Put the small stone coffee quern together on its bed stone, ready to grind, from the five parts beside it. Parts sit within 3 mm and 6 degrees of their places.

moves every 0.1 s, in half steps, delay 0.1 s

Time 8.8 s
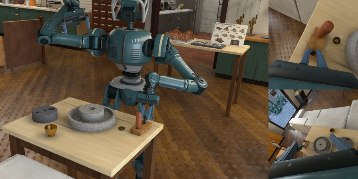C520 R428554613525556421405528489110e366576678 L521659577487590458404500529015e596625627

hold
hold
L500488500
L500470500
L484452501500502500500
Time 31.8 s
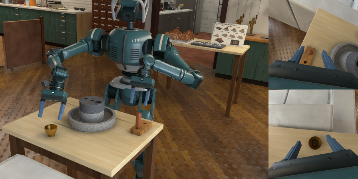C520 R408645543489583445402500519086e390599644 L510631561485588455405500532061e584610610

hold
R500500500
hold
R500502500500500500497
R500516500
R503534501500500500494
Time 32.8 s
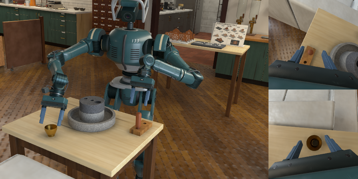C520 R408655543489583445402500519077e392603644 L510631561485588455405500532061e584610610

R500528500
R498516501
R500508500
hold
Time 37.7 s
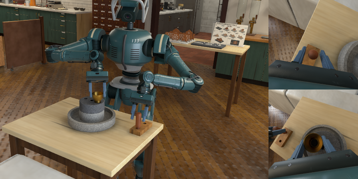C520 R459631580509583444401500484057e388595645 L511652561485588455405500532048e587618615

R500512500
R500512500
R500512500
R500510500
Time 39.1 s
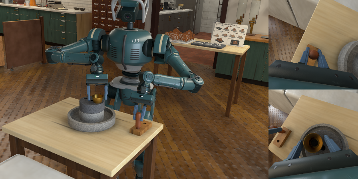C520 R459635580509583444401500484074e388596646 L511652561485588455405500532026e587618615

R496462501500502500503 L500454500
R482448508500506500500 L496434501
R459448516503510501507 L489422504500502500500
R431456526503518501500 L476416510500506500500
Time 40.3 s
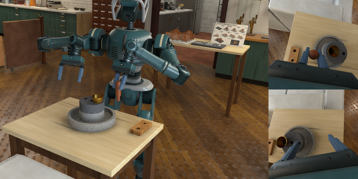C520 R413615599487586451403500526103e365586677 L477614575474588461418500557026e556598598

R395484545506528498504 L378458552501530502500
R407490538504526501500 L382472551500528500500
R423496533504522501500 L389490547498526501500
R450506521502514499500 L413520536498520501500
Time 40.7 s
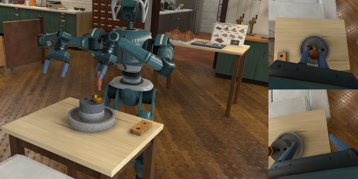C520 R394612607480588457409500543109e362585689 L455607585467589467429500571026e540592598

R472510512 L439544525501516502500
R489508504500502500500 L465554514501510502500
L484550508
L495534504
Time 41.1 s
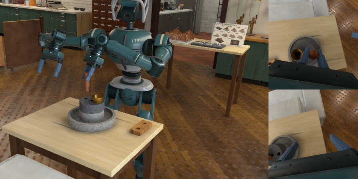C520 R387614611478588459412500548109e361585695 L441614591463588471438500579026e531594600

L500522500
L500512500
L500510500
hold
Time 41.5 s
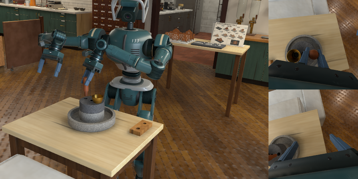C520 R387614611478588459412500548109e361585695 L440619591463588471439500579026e531597600

hold
hold
hold
L500504500
L500510500
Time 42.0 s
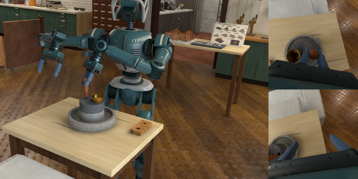C520 R387614611478588459412500548109e361585695 L440620591463588471439500579026e531598600

L499512503
L499512503
L499512503
L498512501
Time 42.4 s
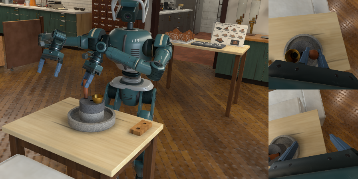C520 R387614611478588459412500548109e361585695 L440623592463588471438500579026e531599600

L500510500
L500512500
L500514500
L500512500
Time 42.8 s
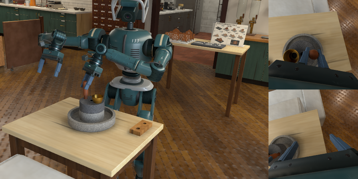C520 R387614611478588459412500548109e361585695 L440625592462588471438500579026e532600600

L502512499
L503512501
L501512502
L500512500
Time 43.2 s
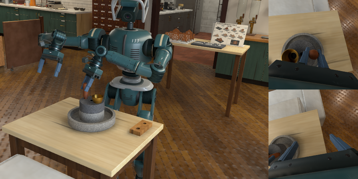C520 R387614611478588459412500548109e361585695 L440627592462588471438500579026e532601601

L500512500
L500510500
L500506500
hold
hold
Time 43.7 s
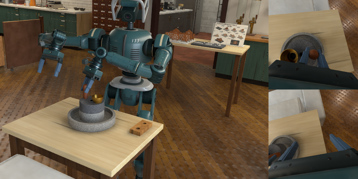C520 R387614611478588459412500548109e361585695 L440629592462588471438500579026e532602601

L500500500
hold
hold
hold
L500500500500500500519
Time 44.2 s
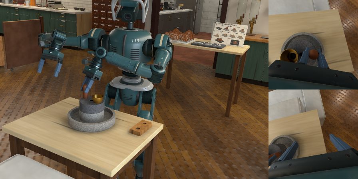C520 R387614611478588459412500548109e361585695 L440629591463588471438500579026e532602601

hold
hold
hold
hold
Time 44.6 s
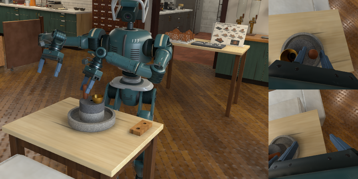C520 R387614611478588459412500548109e361585695 L440629592463588471438500579045e532602601

hold
L500494500
L500478500
L500458500
L500440500
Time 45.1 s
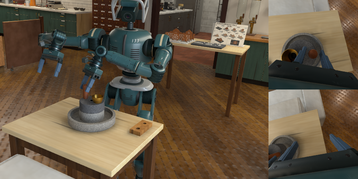C520 R387614611478588459412500548109e361585695 L440625592463588471438500579045e532600600

L509432497500498500508
L533434491500494500500
L559446482500488500520
L587466470500482500500
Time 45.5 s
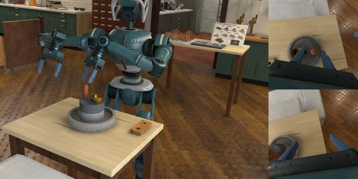C520 R387614611478588459412500548109e361585695 L444613590463588470436500577058e532594599

L605486466502478499521
L612500463502474499500
L616506462502474499521
L616510462501474497500
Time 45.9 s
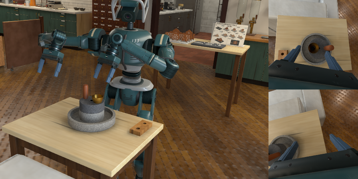C520 R387614611478588459412500548109e361585695 L466610583469588465424499566087e548594597

L608510465499476498515
L595514469500478500500
L574518476500484500504
L548518486501490497500
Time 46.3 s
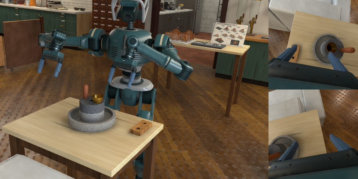C520 R387614611478588459412500548109e361585695 L487612576475588460415499552110e567596600

L525516493501494497500
L509508497
hold
hold
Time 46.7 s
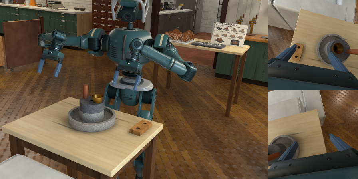C520 R387614611478588459412500548109e361585695 L492615575477589459413500549110e573598602

hold
hold
hold
hold
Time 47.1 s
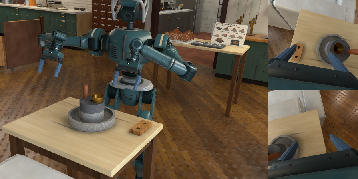C520 R387614611478588459412500548109e361585695 L492615574477589460413500549110e573598602

hold
hold
hold
hold
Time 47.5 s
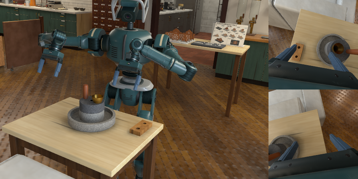C520 R387614611478588459412500548109e361585695 L492615574477589460413500549110e573598602

done
